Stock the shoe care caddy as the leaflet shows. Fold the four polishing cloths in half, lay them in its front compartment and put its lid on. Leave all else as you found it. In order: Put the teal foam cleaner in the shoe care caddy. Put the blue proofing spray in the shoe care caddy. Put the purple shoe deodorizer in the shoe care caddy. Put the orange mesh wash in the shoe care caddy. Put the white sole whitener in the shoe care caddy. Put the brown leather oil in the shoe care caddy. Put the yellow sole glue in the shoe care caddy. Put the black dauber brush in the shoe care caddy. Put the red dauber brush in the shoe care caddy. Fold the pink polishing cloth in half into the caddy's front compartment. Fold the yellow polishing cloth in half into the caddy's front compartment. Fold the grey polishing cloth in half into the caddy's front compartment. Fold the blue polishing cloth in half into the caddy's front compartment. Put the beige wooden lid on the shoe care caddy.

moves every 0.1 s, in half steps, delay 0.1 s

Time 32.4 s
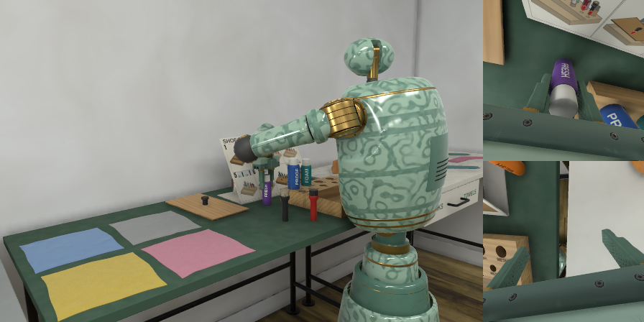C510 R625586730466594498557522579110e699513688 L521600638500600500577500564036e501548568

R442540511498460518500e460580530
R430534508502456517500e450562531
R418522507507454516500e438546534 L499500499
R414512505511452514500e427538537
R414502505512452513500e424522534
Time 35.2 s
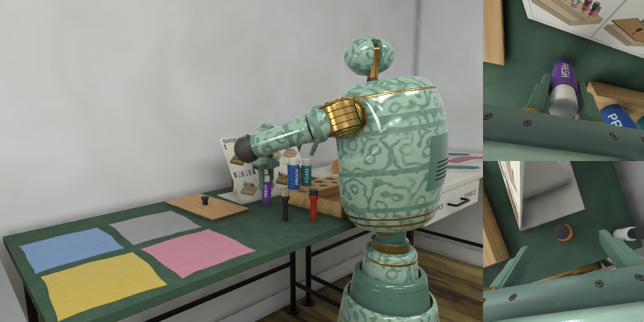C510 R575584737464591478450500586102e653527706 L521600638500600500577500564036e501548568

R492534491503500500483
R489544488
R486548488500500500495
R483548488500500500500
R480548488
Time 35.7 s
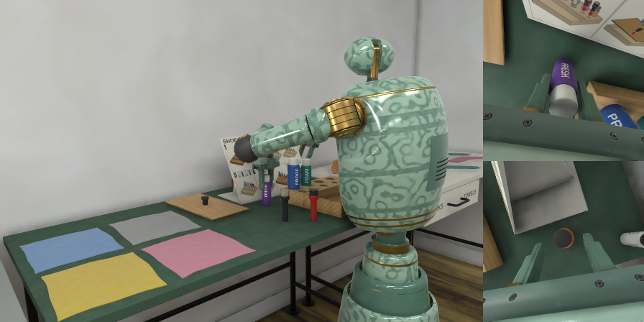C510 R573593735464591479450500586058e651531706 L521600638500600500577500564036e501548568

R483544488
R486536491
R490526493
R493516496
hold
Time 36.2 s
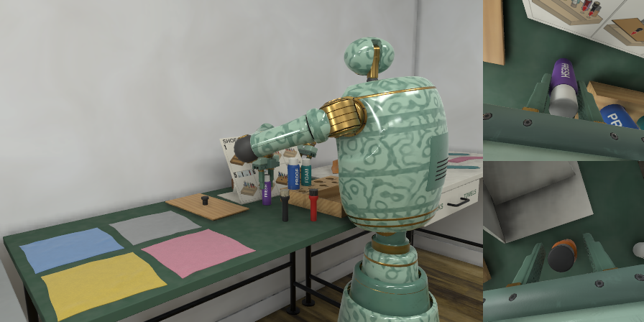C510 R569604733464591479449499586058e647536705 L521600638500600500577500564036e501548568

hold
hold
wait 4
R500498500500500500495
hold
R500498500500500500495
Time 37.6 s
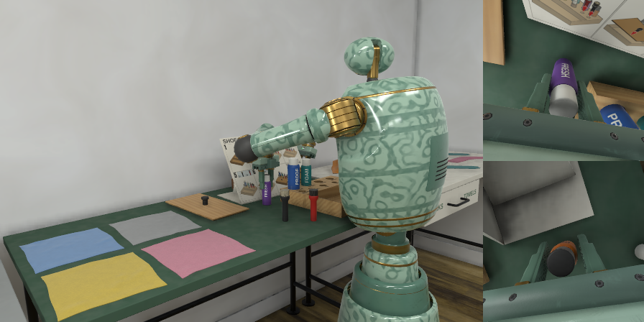C510 R568605733464591479449499586037e646536705 L521600638500600500577500564036e501548568

R500500500500500500495
hold
R500500500500500500495
hold
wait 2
R501490499e503488503
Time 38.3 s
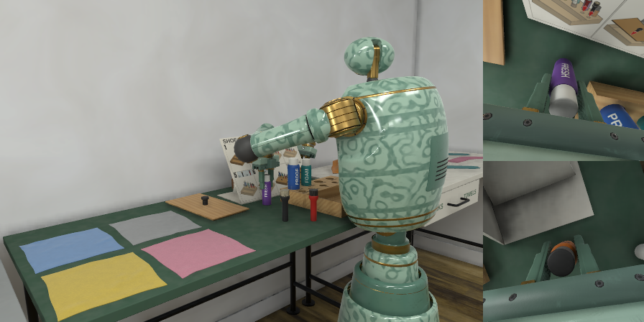C510 R568605733464591479449500586033e646537705 L521600638500600500577500564036e501548568

R504478499
R508456500
R516438499
R524426493
R533424480
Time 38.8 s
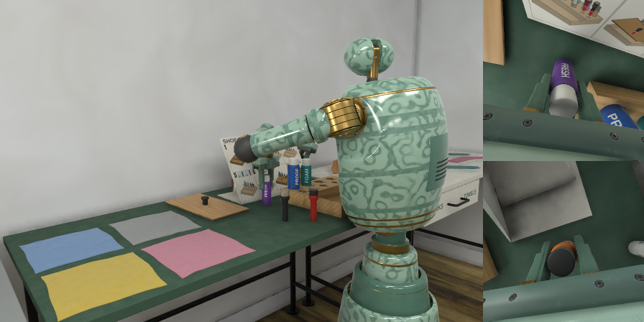C510 R570597733464591480450499586033e649532706 L521600638500600500577500564036e501548568

R546440461
R555460445500500500500
R559480435
R558490428
R553496422e568488479
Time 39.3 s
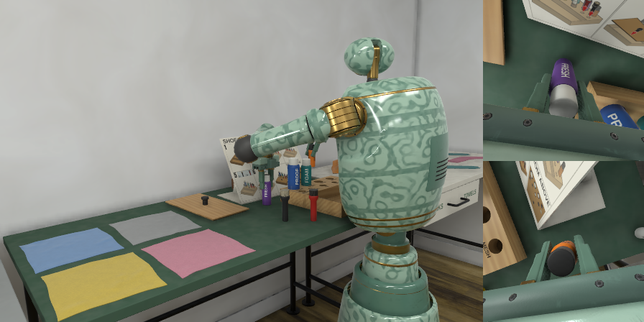C510 R582584722463591480450499587033e668526704 L521600638500600500577500564036e501548568

R543498418499500499500
R533500413
R522504410
R515504408
R511504410
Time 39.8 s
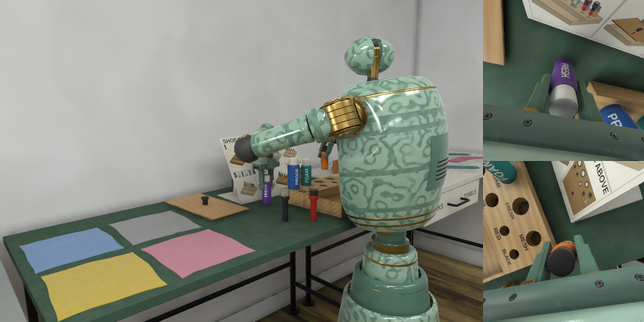C510 R592583701463591480450499587033e682524699 L521600638500600500577500564036e501548568

R507510421
R506518436
R504522463
R500520486
R502512496
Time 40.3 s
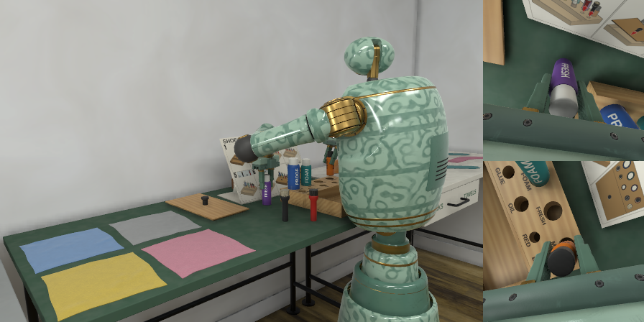C510 R594587683463591479450500587033e685525698 L521600638500600500577500564036e501548568

hold
R500500500501500499500
R500500500
R500498500
hold
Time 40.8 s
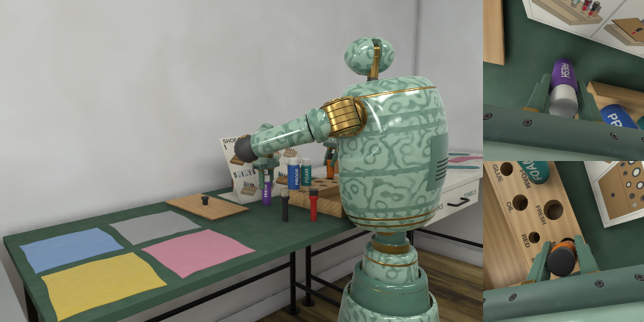C510 R594589683464591480450500587033e684526698 L521600638500600500577500564036e501548568

R496500498
R493502498
R494506497
R499510499
R500510500
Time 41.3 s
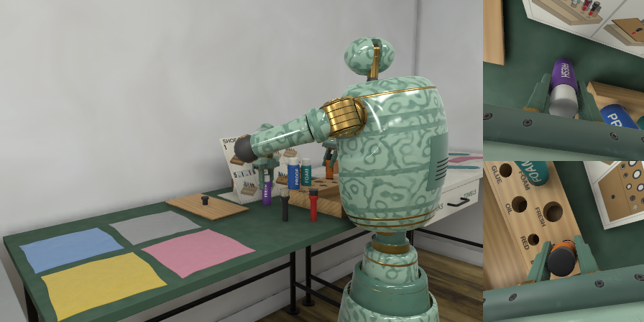C510 R592590682464591480450500587033e683526699 L521600638500600500577500564036e501548568

R501510499
R501510499
R500510500
R500510500
R501510499
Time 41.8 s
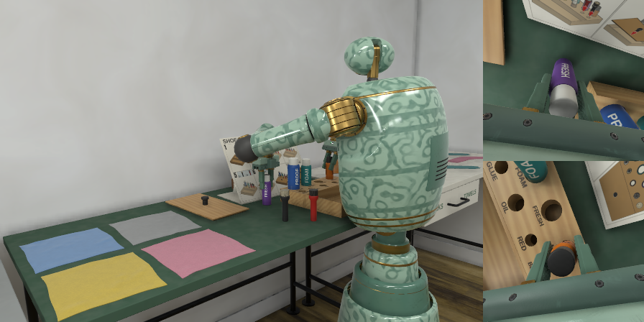C510 R592593682464591480450500587033e683527699 L521600638500600500577500564036e501548568

R501512499
R500512500
R500510500
R500508500
R501510499
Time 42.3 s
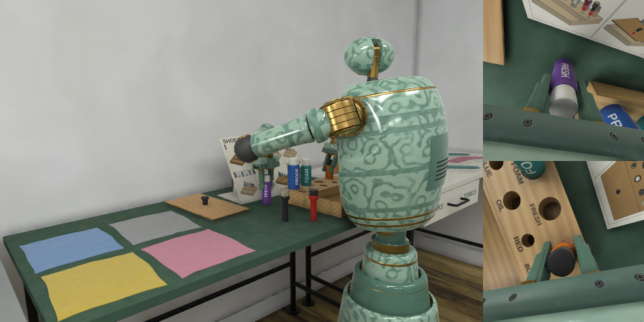C510 R593596683464591480450500587033e682528699 L521600638500600500577500564036e501548568

R501510499
R501510499
R500498500
hold
hold
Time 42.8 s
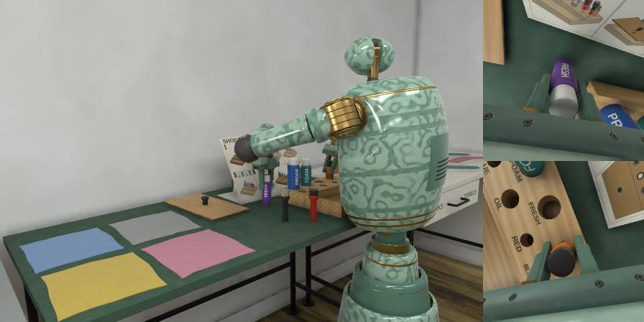C510 R593597683464591480450500587033e682528699 L521600638500600500577500564036e501547568

hold
R501498499
hold
R501500499500500500517
hold
R500498500
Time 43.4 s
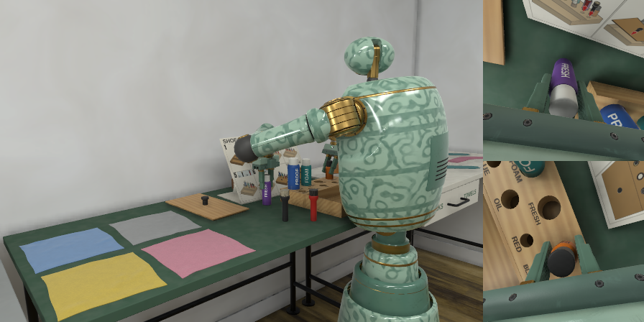C510 R593597682464591480450500587048e682528699 L521600638500600500577500564036e501548568

R500498500
hold
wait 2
R504492502
R508480503
R515462507
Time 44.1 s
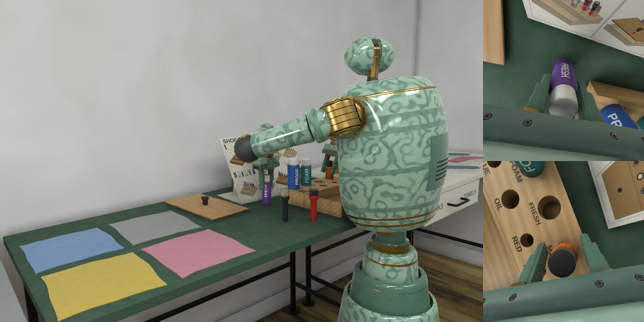C510 R593596683464591480450500587050e683528699 L521600638500600500577500564036e501548568

R522446512
R526432519
R528428526500504500500
R517442544499514501500
R503460561498524504500
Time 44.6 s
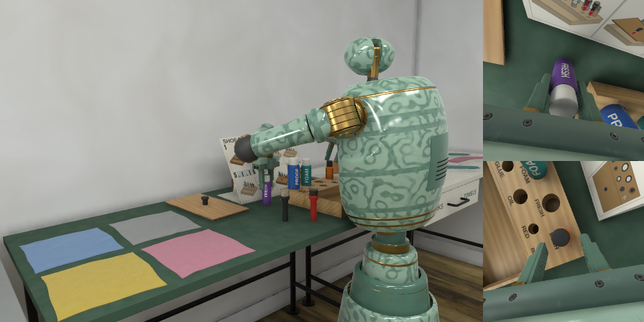C510 R598582687463591480451499587050e690524695 L521600638500600500577500564036e501548568

R490480570498530504500
R484496573500534503503
R483502572500534503500
R481502570501534504500
R481502570500534506500
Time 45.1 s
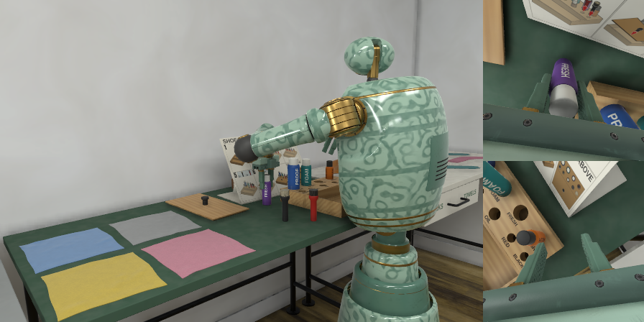C510 R596577705457590490476499597053e690523695 L521600638500600500577500564036e501548568

R483502569498534504500
R484502570500534503500
R484502570501534504500
R483502572501534504500
R481502570500532506500
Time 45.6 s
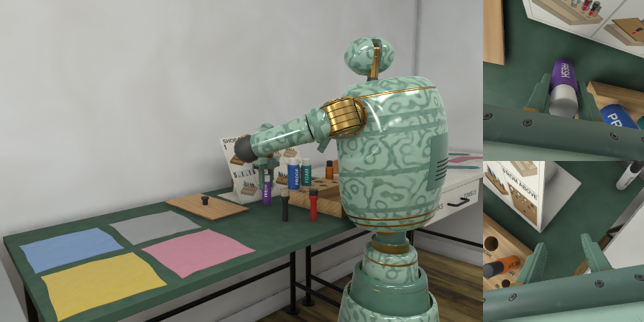C510 R592578723453588503506499600053e686524698 L521600638500600500577500564036e501548568

R477506569501532504500e466496516
R472512566501534504503
R462516561501534504500
R455524557500534503500
R451528555503534503500
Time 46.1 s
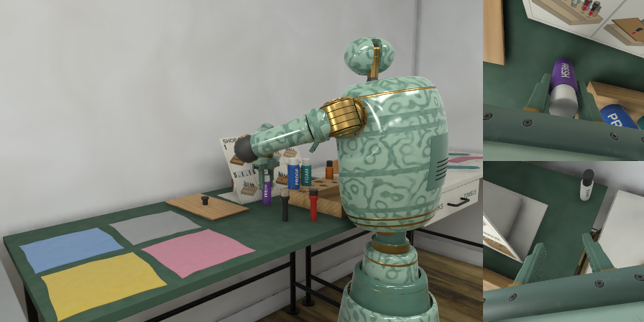C510 R583581743453586519538500592056e672525703 L521600638500600500577500564036e501548568

R449530554503534503500
R449530551503534503500
R449530551503534503500
R454528547503530503500
R461524540501526501500
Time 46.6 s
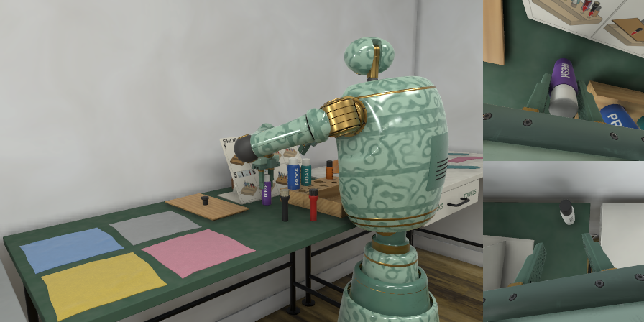C510 R571588756458585533562500579056e657529706 L521600638500600500577500564036e501548568

R471516528501520501500
R483510517501512501500
hold
R499500501
hold
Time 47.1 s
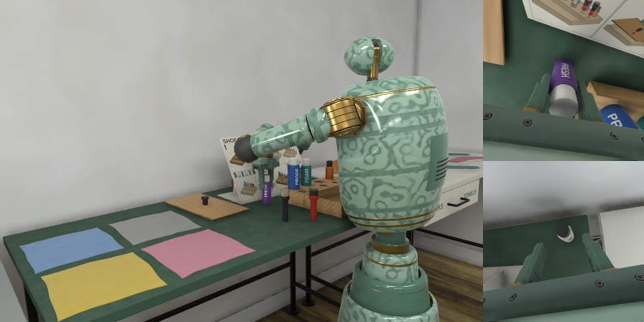C510 R565592763463584539573500568056e646531706 L521600638500600500577500564036e501548568

hold
hold
L501490499
L501478499
L500456500
L501436501
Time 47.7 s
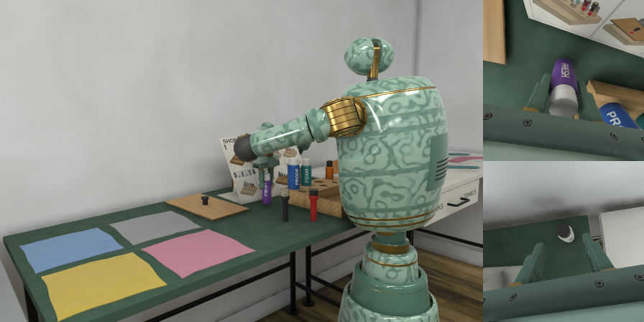C510 R565593763463584539573500569056e646531706 L521598638500600500577500564036e501546568

L507420507
L514418514
L532432533
L547452549
L557472562e541482569
